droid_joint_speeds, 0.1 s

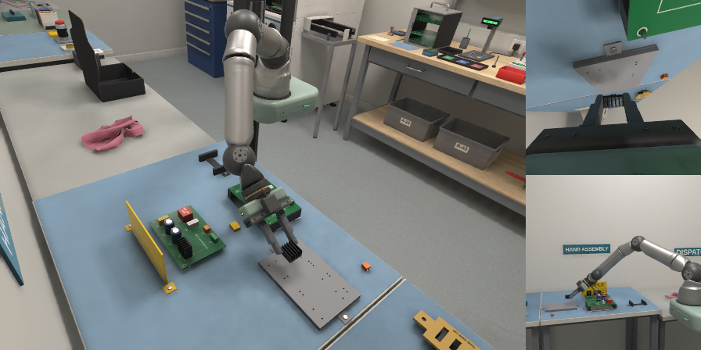R joints 58 63 18 73 67 28 -104, 648 -460 919, 80 3 -60, 5 99 11, 33. Torso joints 580. Base. Camera 989 -850 1485, -60 54 -59, 62 78 7

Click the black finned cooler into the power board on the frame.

[-0.39, -0.20, -0.76, -0.19, -0.54, 0.85, 2.02, 1.00, 0.000, 0.000, 0.000, 0.00]
